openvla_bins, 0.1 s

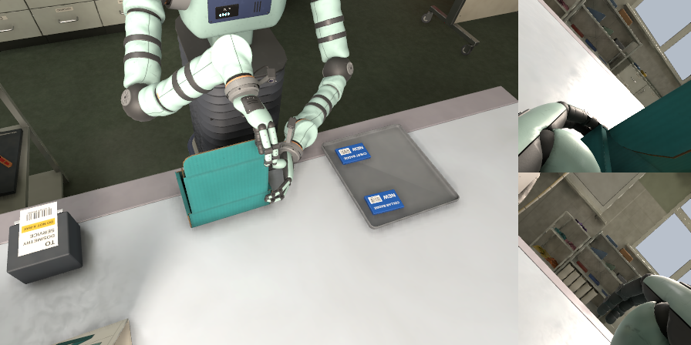R 13 -35 661, 13 88 45, 32 39 -86, 43, tips 13 12 104, 18 67 105, 3 68 105. L 6 25 852, -88 35 -32, -45 -84 31, 71, tips 14 3 105, 18 -81 105, 3 -81 105. Base. Camera 1541, 3 -59 -81

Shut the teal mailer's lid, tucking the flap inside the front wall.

124 121 134 128 128 128 140 128 128 128 128 128 128 128 128 128 128 128 128 128 128 128 223 128 128 128 128 128 128 128 128 128 128 128 128
